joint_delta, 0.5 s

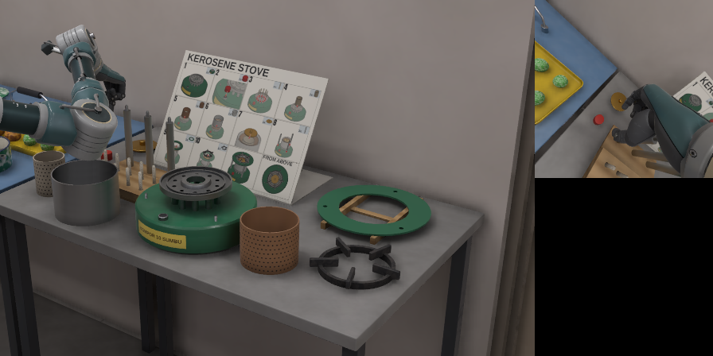R joints 65 26 -58 90 41 -82 42, 647 -31 138, 0 0 -100, 99 16 0, 27, tips 15 17 124, 16 76 125, 6 43 74, -10 40 66, -22 39 59. Torso joints 616. Base. Camera -742 -1520 840, 75 53 -40, 58 -81 1

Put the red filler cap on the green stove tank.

R458470462422459601487501t499499500i499500500m500500501r500500501l501500501 B500500500
